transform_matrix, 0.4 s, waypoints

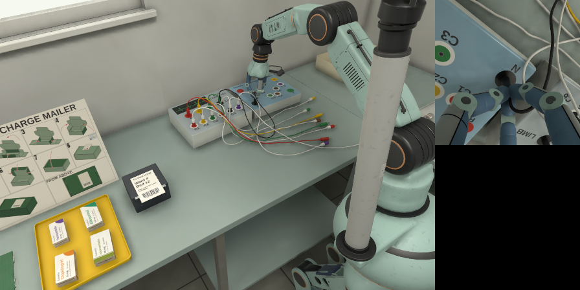R 599 -3 95, -3 13 -99, -11 99 13, 0, tips 0 -5 146, 8 4 146, -6 5 147. Base. Camera -297 667 785, 67 -35 -65, -51 -86 -6
matrix: -0.994 -0.108 -0.026 0.599 -0.110 0.985 0.131 -0.003 0.012 0.133 -0.991 0.095; gripper: 0.000; thumb: 0.000 -0.005 0.146; index: 0.008 0.004 0.146; middle: -0.006 0.005 0.147
base: 0.000 0.000 0.000

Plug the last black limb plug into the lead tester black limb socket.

matrix: -0.995 -0.099 -0.029 0.599 -0.102 0.985 0.138 -0.002 0.015 0.140 -0.990 0.098; thumb: 0.000 -0.002 0.144; index: 0.001 0.001 0.144; middle: 0.000 0.000 0.143
